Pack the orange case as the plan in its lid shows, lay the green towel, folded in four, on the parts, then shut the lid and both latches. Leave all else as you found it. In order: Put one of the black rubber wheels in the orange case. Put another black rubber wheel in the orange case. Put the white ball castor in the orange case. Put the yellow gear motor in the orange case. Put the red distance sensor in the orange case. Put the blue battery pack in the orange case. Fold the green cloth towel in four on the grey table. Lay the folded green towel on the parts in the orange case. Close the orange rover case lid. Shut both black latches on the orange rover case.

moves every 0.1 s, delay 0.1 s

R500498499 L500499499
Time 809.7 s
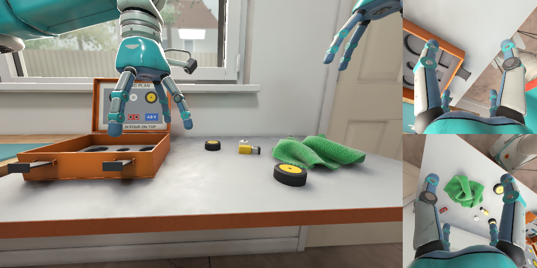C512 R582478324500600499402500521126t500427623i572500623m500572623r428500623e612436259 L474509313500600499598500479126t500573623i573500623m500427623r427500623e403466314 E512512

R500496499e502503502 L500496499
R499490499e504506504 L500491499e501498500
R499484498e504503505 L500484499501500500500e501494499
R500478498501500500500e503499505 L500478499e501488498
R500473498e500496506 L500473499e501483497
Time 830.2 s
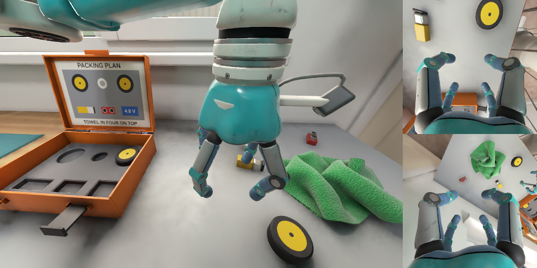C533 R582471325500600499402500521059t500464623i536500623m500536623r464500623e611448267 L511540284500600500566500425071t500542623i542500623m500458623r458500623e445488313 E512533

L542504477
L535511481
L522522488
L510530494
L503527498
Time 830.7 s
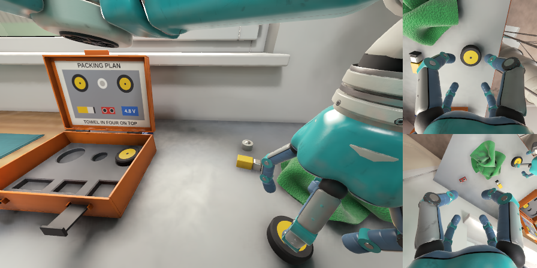C533 R582471325500600499402500521059t500464623i536500623m500536623r464500623e611448267 L531546273500600500566500425071t500542623i542500623m500458623r458500623e466490304 E512533

L500520499
L499510499
L500502499
hold
hold
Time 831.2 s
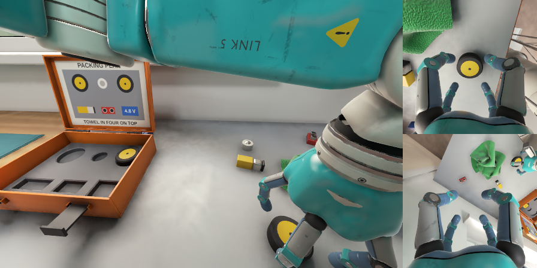C533 R582471325500600499402500521059t500464623i536500623m500536623r464500623e611448267 L531555273500600500566500425071t500542623i542500623m500458623r458500623e466495303 E512533

hold
L499505500
L498511500501499500500
L498513500
L499510500
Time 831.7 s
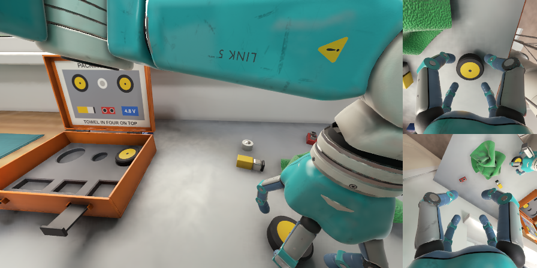C533 R582471325500600499402500521059t500464623i536500623m500536623r464500623e611448267 L531558273500600500566500425071t500542623i542500623m500458623r458500623e466496302 E512533

L500506499
hold
hold
Lt500496500i496500500m500504500r504500500
Lt500495500i495500500m500505500r505500500
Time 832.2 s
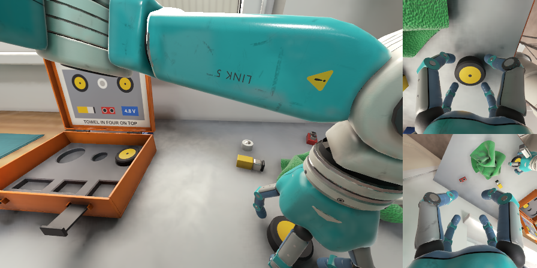C533 R582471325500600499402500521059t500464623i536500623m500536623r464500623e611448267 L531561273500600501566501425071t500542623i542500623m500458623r458500623e466498302 E512533

Lt500495500i495500500m500505500r505500500
Lt500495500i495500500m500505500r505500500
Lt500495500i495500500m500505500r505500500
Lt500495500i495500500m500505500r505500500
Lt500495500i495500500m500505500r505500500
